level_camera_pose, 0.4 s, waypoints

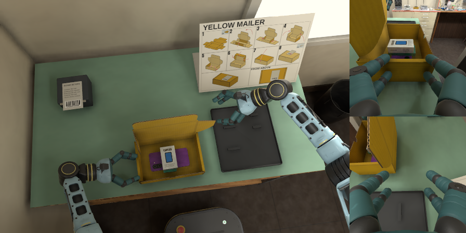R 181 968 348, -75 66 -10, -12 1 99, 64, tips 19 -40 131, 19 40 131, -19 40 131, -19 -40 131. L -132 1035 152, 94 30 15, 15 0 -99, 61, tips 19 39 131, 19 -39 131, -19 -39 131, -19 39 131. Base. Camera 1104, 1 95 32, 100 -1 0
R545742337425566490488501599064t500500500i500500500m500500500r500500500 L467759288594530515515500401061t500500500i500500500m500500500r500500500 B500500500

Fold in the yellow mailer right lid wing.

R535742336424564490487500599064i500501499r500499500 L468762288594530515515500401062r500501500
